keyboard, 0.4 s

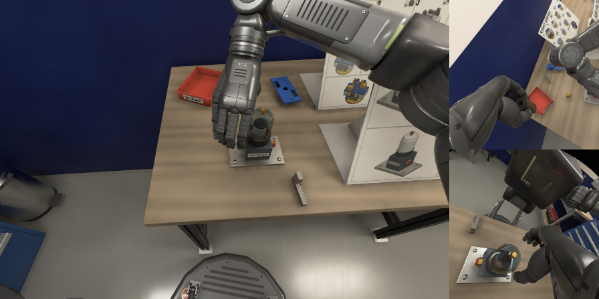R 31 305 265, 0 100 0, -29 0 -96, 73, tips 10 3 124, 21 91 126, 4 91 125, -12 92 122, -28 93 108. L -124 73 407, 0 100 0, -63 0 -78, 21, tips 14 -28 124, 21 -63 126, 3 -64 125, -13 -58 121, -28 -59 110. Base. Head 9 45. Camera 1244, -2 82 57, 100 2 0

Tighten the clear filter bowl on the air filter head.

R> d34 r1 w10 thumb 2 0 0 L> d2 r1 s1 x15 thumb 1 0 0
